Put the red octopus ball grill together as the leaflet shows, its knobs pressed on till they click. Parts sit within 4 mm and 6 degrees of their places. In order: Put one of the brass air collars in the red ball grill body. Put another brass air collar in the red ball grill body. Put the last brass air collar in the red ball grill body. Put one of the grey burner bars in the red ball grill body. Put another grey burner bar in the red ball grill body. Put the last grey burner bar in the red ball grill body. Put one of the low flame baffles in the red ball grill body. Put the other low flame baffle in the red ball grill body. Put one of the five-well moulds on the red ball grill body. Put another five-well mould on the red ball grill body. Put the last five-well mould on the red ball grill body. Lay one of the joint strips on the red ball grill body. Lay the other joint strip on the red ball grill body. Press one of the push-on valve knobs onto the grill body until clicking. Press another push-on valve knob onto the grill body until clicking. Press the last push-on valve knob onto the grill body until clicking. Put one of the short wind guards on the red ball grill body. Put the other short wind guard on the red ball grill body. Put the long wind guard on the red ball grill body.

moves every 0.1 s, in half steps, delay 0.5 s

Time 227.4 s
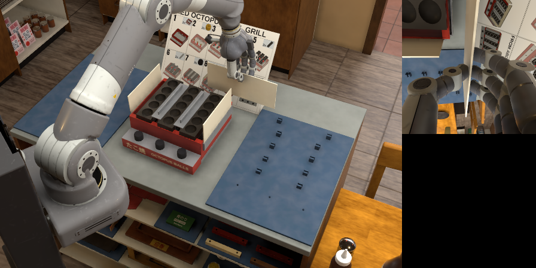C547 R523778584521598502545489588000t500489675i530509677m500509677r470509677e461666508

R447510517499500502500
R464520512
R483514506499500502500
R495504502
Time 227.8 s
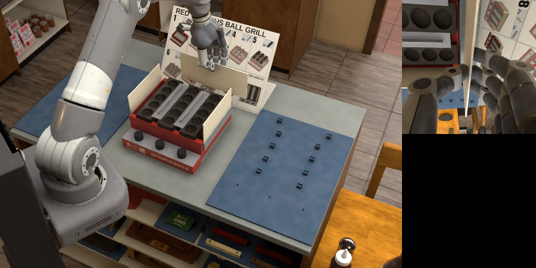C547 R503775591520598500546491588000t500489675i530509677m500509677r470509677e452663510

hold
hold
R499504497
R500512496501498498500
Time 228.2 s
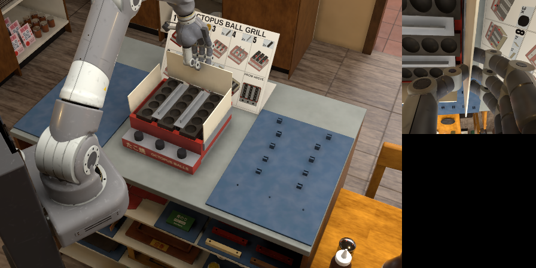C547 R492778594519598499546492588000t500489675i530509677m500509677r470509677e447664513

R499512493
R498506492502498501500
R497506494
R498508495
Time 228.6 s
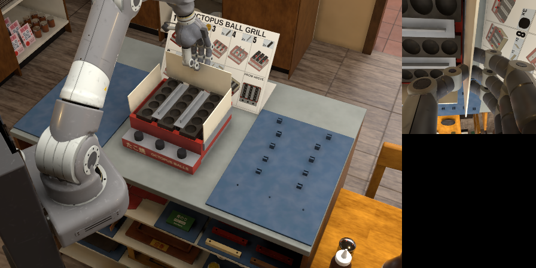C547 R492778594519598499546492588000t500489675i530509677m500509677r470509677e447664513

R499512497
R500512500
hold
hold
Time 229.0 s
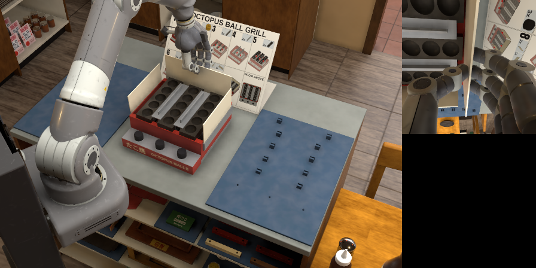C547 R492781593519598500545491589000t500489675i530509677m500509677r470509677e447664513

hold
hold
hold
hold
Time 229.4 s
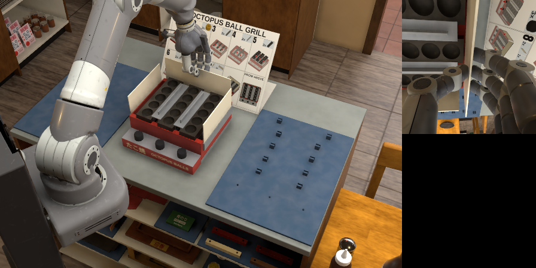C547 R492784593519598500545491589000t500489675i530509677m500509677r470509677e448665514

R499500497
hold
hold
R500498500
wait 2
R500510500501500498500
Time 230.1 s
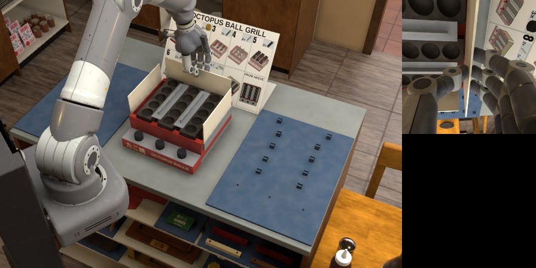C547 R491784592519598500545491589000t500489675i530509677m500509677r470509677e448664514

R500520500
R498522499501500498500
R500516500
R499508497
hold
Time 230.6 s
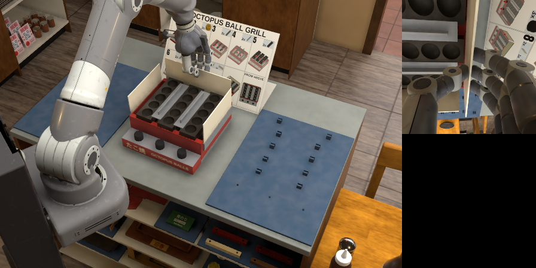C547 R492785593519598501545491589000t500489675i530509677m500509677r470509677e448665514

hold
hold
Rt500514494i500493498m500492497r500492497
Rt500499500i500499500m500499500r500499500
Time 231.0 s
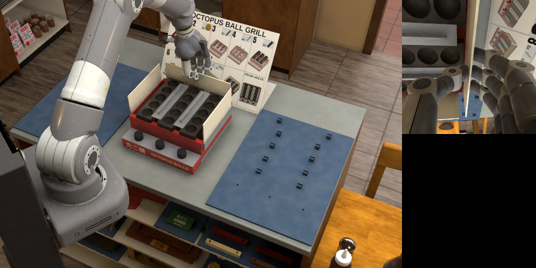C547 R491789592520598501545490589000t500489675i530509677m500509677r470509677e448666515

Rt500498500i500501500m500501500r500501500
Rt500498500i500503500m500503500r500503500
Rt500498499i500504499m500504499r500504499
Rt500495500i500506500m500506500r500506500
Rt500495500
hold
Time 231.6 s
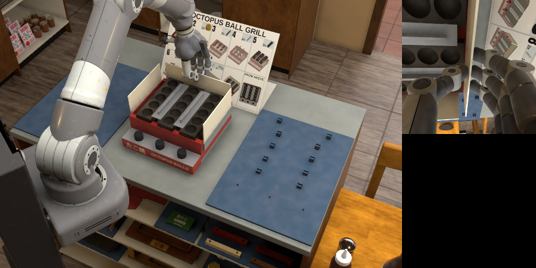C547 R491789592520598501545490589000t500487676i530510677m500510678r470510678e448666515

hold
Rt500498500
Rm500501500r500501500
hold
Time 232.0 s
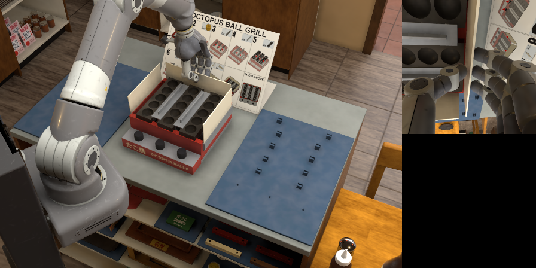C547 R491789592520598501545490589008t500484675i530515677m500515677r470515677e448666515

hold
R500472500t500495500i500506500m500505500r500505500
R500442500t500487500i500514500m500513500r500513500
R495426493502500501500t500479500i500521500m500521500r500521500
R488426484501500503500t500481500i500519500m500519500r500519500
R473434471499500506500
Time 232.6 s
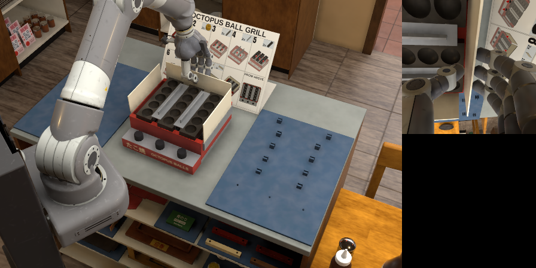C547 R491789592520598501545490589014t500480676i530517677m500517678r470517678e448666515

R456444455498500508500i500505500
R445454442497500510500
R437464436498500512500
R436470435498500512500
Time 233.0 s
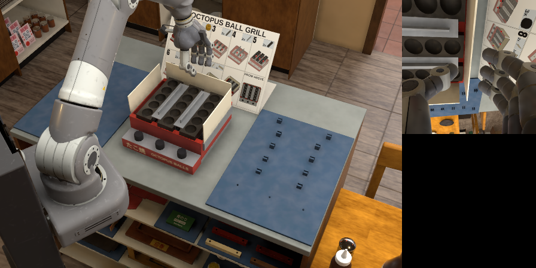C547 R491776591520598502545489589042t500467676i530532678m500532678r470532678e446661511

R437470436498502512500
R438470434498502512500
R439472437498500512500
R449476447496500511500
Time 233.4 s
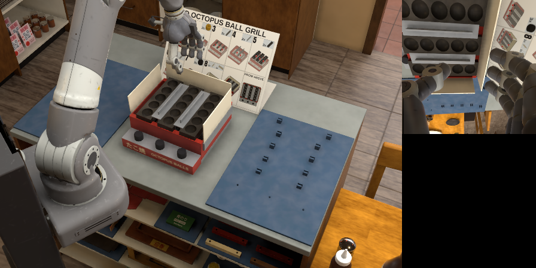C547 R480764581513599502545492589060t500458676i530540678m500541678r470541678e443649500

R462482461497500510500
R481492480
hold
hold
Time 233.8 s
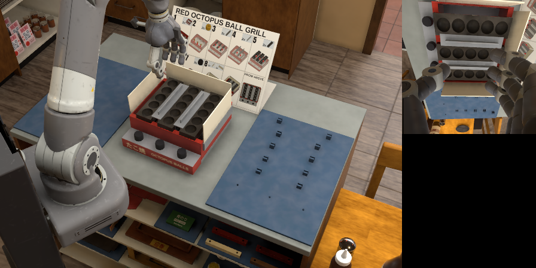C547 R464757565504600501546497589060t500457676i530540678m500541678r470541678e437637483

hold
R498500499
hold
hold
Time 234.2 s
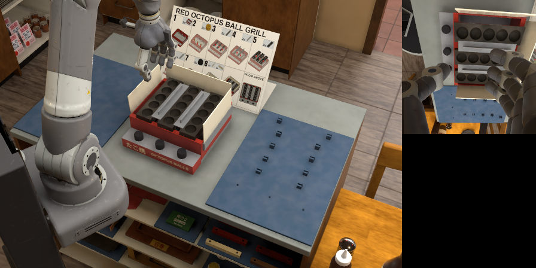C547 R459754559500600501546499589060t500457676i530540678m500541678r470541678e435634478

hold
hold
hold
hold
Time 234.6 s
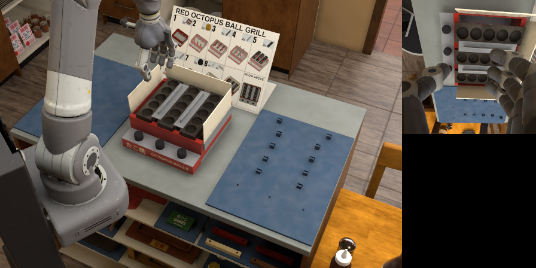C547 R459754559500600500546500589060t500457676i530540678m500541678r470541678e435634478

hold
hold
hold
hold
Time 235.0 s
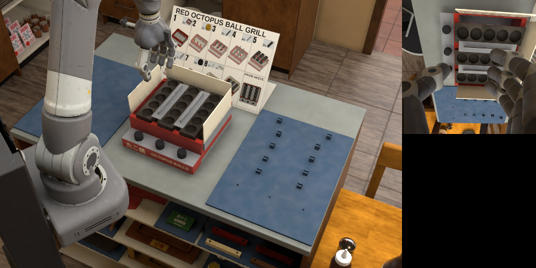C547 R459754559500600500546500589060t500457676i530540678m500541678r470541678e435634478

hold
hold
hold
hold
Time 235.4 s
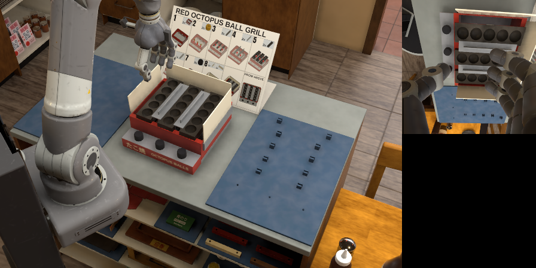C547 R459754559500600500546500589060t500457676i530540678m500541678r470541678e435634478

done
